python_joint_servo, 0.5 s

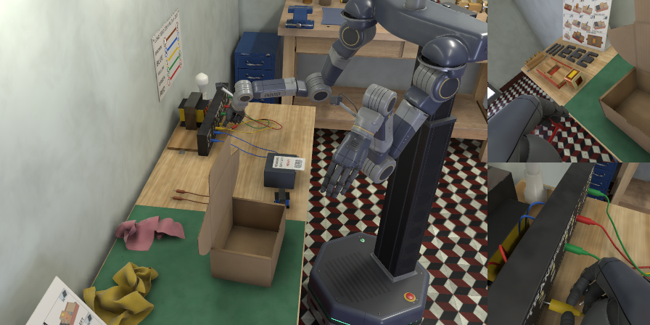R joints 59 31 -51 68 -5 -79 124, 489 -505 31, 47 -2 -88, -51 -82 -26, 1, tips 17 35 106, 19 57 108, 6 45 63, -10 43 56, -22 42 51. L joints -1 34 20 123 -15 -116 13, 448 302 306, 13 -17 -98, -78 -63 0, 96, tips 15 12 123, 21 -106 124, 4 -106 125, -13 -107 122, -28 -104 102. Torso joints 667. Base. Camera 1038 1193 1089, -29 -77 -57, -93 36 -1
right.servo_j([1.025, 0.547, -0.894, 1.189, -0.095, -1.380, 2.160])
right.gripper.move(0.001)
right.move_thumb(0.017, 0.035, 0.106)
right.move_index(0.019, 0.057, 0.108)
right.move_middle(0.006, 0.045, 0.063)
right.move_ring(-0.010, 0.043, 0.056)
right.move_little(-0.022, 0.042, 0.051)
left.servo_j([-0.023, 0.596, 0.341, 2.151, -0.257, -2.017, 0.229])
left.gripper.move(0.096)
left.move_thumb(0.015, 0.012, 0.123)
left.move_index(0.021, -0.106, 0.124)
left.move_middle(0.004, -0.106, 0.125)
left.move_ring(-0.013, -0.107, 0.122)
left.move_little(-0.028, -0.104, 0.102)
torso.move(0.667)
base.move(0.000, 0.000, 0.000)

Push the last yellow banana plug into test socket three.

right.servo_j([1.007, 0.565, -0.887, 1.164, -0.086, -1.372, 2.167])
right.gripper.move(0.000)
right.move_thumb(0.021, 0.059, 0.091)
right.move_index(0.023, 0.034, 0.092)
right.move_middle(0.006, 0.045, 0.064)
right.move_ring(-0.010, 0.043, 0.057)
right.move_little(-0.021, 0.041, 0.052)
left.servo_j([-0.024, 0.596, 0.340, 2.149, -0.258, -2.015, 0.230])
